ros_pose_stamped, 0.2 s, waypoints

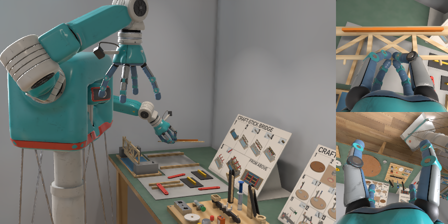R 309 -371 480, 0 0 -100, 0 100 0, 126, tips 0 -73 123, 72 0 123, 0 72 123, -72 0 123. L 311 629 109, 59 31 -74, 80 -10 59, 6, tips 0 11 122, 11 0 123, 0 -9 120, -9 0 120. Base. Camera 541 -1416 633, -12 98 -18, 99 13 2
right_pose: {position: {x: 0.3091, y: -0.3707, z: 0.4798}, orientation: {x: 0.000, y: -1.000, z: 0.000, w: 0.001}}
right_gripper: {position: 0.1261}
right_thumb: {thumb_x: 0.0000, thumb_y: -0.0726, thumb_z: 0.1232}
right_index: {index_x: 0.0724, index_y: 0.0000, index_z: 0.1233}
right_middle: {middle_x: 0.0000, middle_y: 0.0724, middle_z: 0.1233}
right_ring: {ring_x: -0.0724, ring_y: 0.0000, ring_z: 0.1233}
left_pose: {position: {x: 0.3107, y: 0.6290, z: 0.1093}, orientation: {x: 0.659, y: 0.661, z: 0.342, w: 0.108}}
left_gripper: {position: 0.0064}
left_thumb: {thumb_x: 0.0000, thumb_y: 0.0106, thumb_z: 0.1216}
left_index: {index_x: 0.0108, index_y: 0.0000, index_z: 0.1227}
left_middle: {middle_x: 0.0000, middle_y: -0.0092, middle_z: 0.1204}
left_ring: {ring_x: -0.0090, ring_y: 0.0000, ring_z: 0.1203}
base: {forward: 0.0000, left: 0.0000, turn_left: 0.000}

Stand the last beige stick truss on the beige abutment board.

right_pose: {position: {x: 0.3093, y: -0.3707, z: 0.4800}, orientation: {x: 0.000, y: -1.000, z: 0.000, w: 0.000}}
left_pose: {position: {x: 0.2970, y: 0.6212, z: 0.1372}, orientation: {x: 0.544, y: 0.760, z: 0.319, w: 0.158}}
left_gripper: {position: 0.0005}
left_thumb: {thumb_x: 0.0000, thumb_y: -0.0054, thumb_z: 0.1106}
left_index: {index_x: -0.0162, index_y: 0.0000, index_z: 0.1022}
left_middle: {middle_x: 0.0000, middle_y: 0.0138, middle_z: 0.1039}
left_ring: {ring_x: 0.0135, ring_y: 0.0000, ring_z: 0.1048}
